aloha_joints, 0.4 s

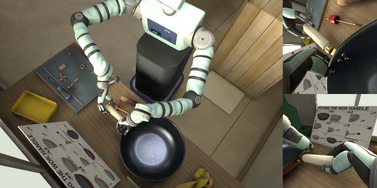R joints 101 49 -84 96 -144 44 -76, 646 19 115, 7 67 -74, 99 -11 0, 23, tips 13 22 104, 18 58 105, 3 57 105. L joints 76 36 -31 75 86 -91 -31, 701 139 82, 46 28 -84, -11 96 26, 0, tips 12 -34 103, 18 -43 105, 3 -43 103. Torso joints 130. Base. Camera 905 305 1070, -39 -20 -90, -55 83 6
[1.322, 0.636, -0.547, 1.307, 1.498, -1.595, -0.548, 0.00, 0.012, -0.034, 0.103, 0.018, -0.043, 0.105, 0.003, -0.043, 0.103, 1.759, 0.861, -1.470, 1.677, -2.515, 0.765, -1.327, 0.29, 0.013, 0.022, 0.104, 0.018, 0.058, 0.105, 0.003, 0.057, 0.105, 0.130, 0.000, 0.000, 0.000]

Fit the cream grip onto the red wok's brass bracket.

[1.322, 0.637, -0.547, 1.311, 1.498, -1.595, -0.546, 0.01, 0.019, -0.075, 0.071, 0.015, -0.017, 0.087, 0.005, -0.022, 0.086, 1.822, 0.835, -1.505, 1.654, -2.462, 0.817, -1.385, 0.11, 0.014, 0.040, 0.099, 0.017, 0.046, 0.102, 0.004, 0.052, 0.103, 0.130, 0.000, 0.000, 0.000]
